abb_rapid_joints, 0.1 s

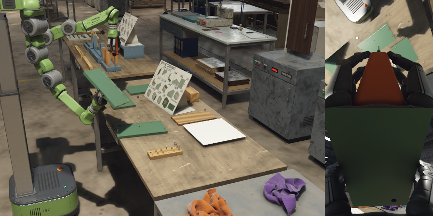R joints 42 -3 22 35 -38 107 48, 431 -493 279, 51 -38 77, -72 -69 14, 126, tips 18 -86 139, 18 86 139, -18 86 138, -18 -86 138. L joints -18 30 70 14 118 150 9, 598 34 373, 0 0 -100, 60 80 1, 35, tips 19 25 145, 18 -26 146, -18 -25 146, -18 26 146. Torso joints 830. Base. Camera 8 -2438 988, 33 86 -39, 93 -36 0
T_ROB_R: MoveAbsJ [42.1,-3.4,21.6,34.6,-37.7,107.1,47.9], vmax, fine, tool0;
T_ROB_R: g_MoveTo 126.1;
T_ROB_R: Set_thumb [18.1,-85.8,138.8];
T_ROB_R: Set_index [18.4,85.8,138.6];
T_ROB_R: Set_middle [-18.4,85.7,138.4];
T_ROB_R: Set_ring [-18.4,-86.1,138.2];
T_ROB_L: MoveAbsJ [-17.6,30.3,69.6,13.9,118.0,149.9,9.0], vmax, fine, tool0;
T_ROB_L: g_MoveTo 34.9;
T_ROB_L: Set_thumb [19.4,24.9,145.3];
T_ROB_L: Set_index [18.4,-26.0,145.7];
T_ROB_L: Set_middle [-18.4,-25.1,145.6];
T_ROB_L: Set_ring [-18.4,25.6,145.9];
Set_torso [830.2];
Set_base [0.0,0.0,0.0];

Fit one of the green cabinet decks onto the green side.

T_ROB_R: MoveAbsJ [47.0,-6.0,23.6,36.0,-45.0,100.7,59.2], vmax, fine, tool0;
T_ROB_R: Set_thumb [18.3,-52.3,148.8];
T_ROB_R: Set_index [18.4,35.7,149.7];
T_ROB_R: Set_middle [-18.4,34.7,149.5];
T_ROB_R: Set_ring [-18.4,-31.1,149.2];
T_ROB_L: MoveAbsJ [-17.6,29.7,69.4,14.6,118.3,149.5,9.3], vmax, fine, tool0;
T_ROB_L: g_MoveTo 20.1;
T_ROB_L: Set_thumb [18.5,-5.6,130.8];
T_ROB_L: Set_index [17.4,18.0,122.7];
T_ROB_L: Set_middle [-19.4,17.8,122.6];
T_ROB_L: Set_ring [-19.4,-17.4,122.9];
Set_torso [835.0];
Set_base [0.0,-0.1,0.0];
